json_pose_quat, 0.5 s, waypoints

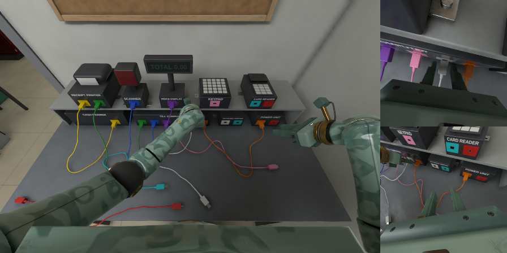R 431 -331 194, 58 36 -73, 53 -85 1, 34. L 571 -6 44, 49 0 -87, 0 -100 0, 34. Base. Head 0 53. Camera 120 0 629, 60 0 -80, 0 -100 0
{"right": {"position": [0.431, -0.331, 0.194], "rotation": [0.099, -0.894, -0.257, -0.354], "gripper": 0.034}, "left": {"position": [0.571, -0.006, 0.044], "rotation": [0.000, 0.967, 0.000, 0.256], "gripper": 0.034}, "base": [0.000, 0.000, 0.000], "head": [0.001, 0.926]}

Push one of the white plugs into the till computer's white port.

{"right": {"position": [0.430, -0.331, 0.194], "rotation": [0.099, -0.895, -0.257, -0.351]}, "left": {"position": [0.570, -0.006, 0.044], "rotation": [0.003, 0.965, -0.002, 0.262], "gripper": 0.000}, "head": [-0.006, 0.921]}
